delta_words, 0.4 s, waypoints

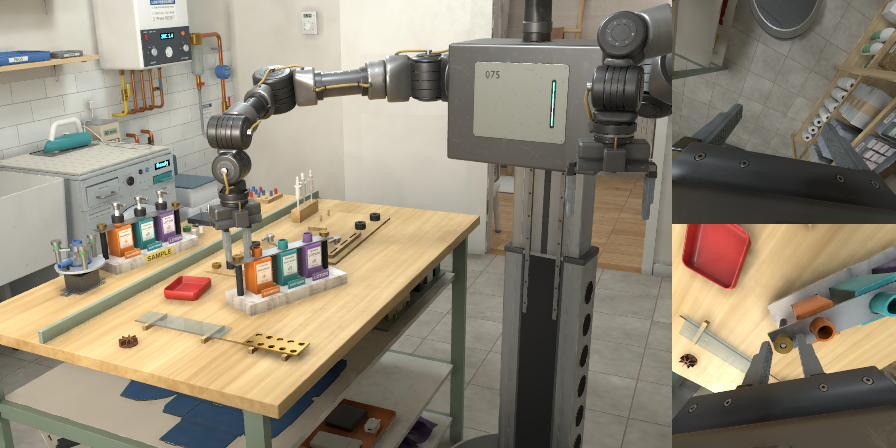R -246 577 1610, 0 100 0, 88 1 48, 34. L 453 373 1206, 0 100 0, 97 0 -24, 110. Base. Camera 709, -1 30 95, 100 3 0

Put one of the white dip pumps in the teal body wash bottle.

R up 30 near 1 tipaway 0 L right 0
